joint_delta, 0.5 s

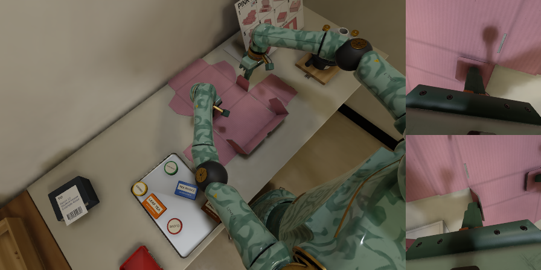R joints 95 24 -101 48 132 -88 42, 644 -212 66, -2 20 -98, -8 98 20, 0. L joints 75 -1 -61 44 90 -98 72, 619 9 20, 3 -20 -98, -8 97 -21, 0. Torso joints 265. Base. Camera 287 287 827, 32 -22 -92, -62 -79 -3

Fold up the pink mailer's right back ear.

R465448502480467541515500 L500492488501482507479500 B500500500
